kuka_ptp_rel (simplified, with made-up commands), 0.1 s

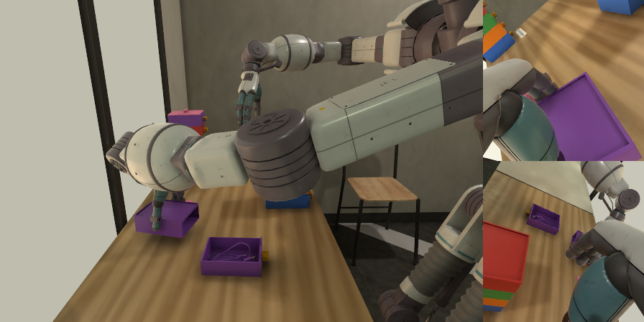R joints 108 87 -88 112 119 -66 -53, 541 -420 300, -2 0 -100, 32 95 -1, 119, tips 21 -19 149, 30 135 151, 6 135 152. L joints 89 12 -80 54 106 -67 -72, 795 -98 72, 0 0 -100, 25 97 0, 119, tips 22 13 151, 29 -130 152, 5 -125 154. Torso joints 500. Base. Camera 540 757 509, 3 -95 -31, -100 -3 -3

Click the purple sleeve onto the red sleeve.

R: PTP_REL {A1 -0.07, A2 -0.03, A3 -0.05, A4 0.01, A5 -0.04, A6 0.05, A7 0.01}
L: PTP_REL {A1 0.60, A2 1.37, A3 0.17, A4 3.47, A5 -0.36, A6 0.16, A7 3.00}
L: GRIP(104.3)
